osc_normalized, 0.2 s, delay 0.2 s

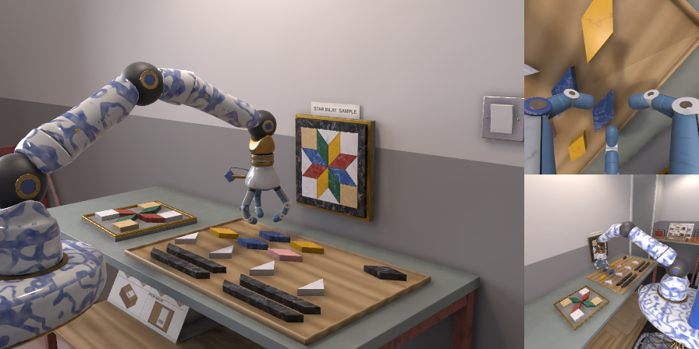R 646 -68 50, 0 1 -100, 100 2 0, 50, tips 0 -33 134, 28 16 134, -28 16 134. Base. Camera -325 -1110 491, 67 71 -22, 73 -69 -2

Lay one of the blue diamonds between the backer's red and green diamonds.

[0.007, -0.054, -0.033, 0.009, 0.007, 0.057, 0.30, 0.000, 0.000, 0.000, 0.000, 0.000, 0.000, 0.000, 0.000, 0.000, 0.000, 0.000, 0.000]
